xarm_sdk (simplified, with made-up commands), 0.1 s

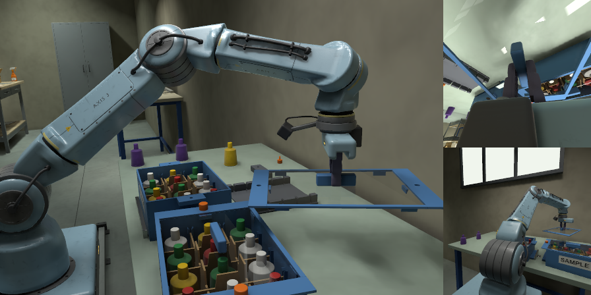R 637 -207 167, 0 -1 -100, -43 -90 1, 13. Base. Camera 250 -777 401, 28 93 -25, 95 -30 -4
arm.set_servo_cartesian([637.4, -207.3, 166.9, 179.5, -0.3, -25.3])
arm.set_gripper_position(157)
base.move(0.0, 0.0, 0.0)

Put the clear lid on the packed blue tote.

arm.set_servo_cartesian([607.2, -164.3, 176.2, 179.4, 0.2, -33.5])
arm.set_gripper_position(4)
base.move(0.0, 0.1, 0.0)
